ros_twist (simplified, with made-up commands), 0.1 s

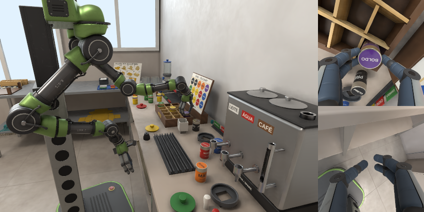R 175 -304 740, 14 -61 -78, -50 -72 48, 12, tips 0 -15 146, 12 14 147, -12 14 147. L 697 -52 863, -2 0 -100, 99 13 -2, 40, tips 0 28 145, 12 -30 146, -12 -29 146. Base. Camera -63 -1052 1358, 45 83 -34, 88 -47 0

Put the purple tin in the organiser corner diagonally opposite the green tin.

right_twist: {linear: {x: 0.000, y: 0.000, z: 0.000}, angular: {x: 0.00, y: 0.00, z: 0.00}}
right_gripper: {position: 0.012}
right_thumb: {thumb_x: 0.000, thumb_y: 0.000, thumb_z: 0.000}
right_index: {index_x: 0.000, index_y: 0.000, index_z: 0.000}
right_middle: {middle_x: 0.000, middle_y: 0.000, middle_z: 0.000}
left_twist: {linear: {x: -0.006, y: 0.000, z: 0.001}, angular: {x: 0.00, y: 0.00, z: 0.00}}
left_gripper: {position: 0.040}
left_thumb: {thumb_x: 0.000, thumb_y: 0.041, thumb_z: 0.006}
left_index: {index_x: 0.000, index_y: -0.041, index_z: 0.005}
left_middle: {middle_x: 0.000, middle_y: -0.041, middle_z: 0.005}
cmd_vel: {linear: {x: 0.000, y: 0.000}, angular: {z: 0.00}}
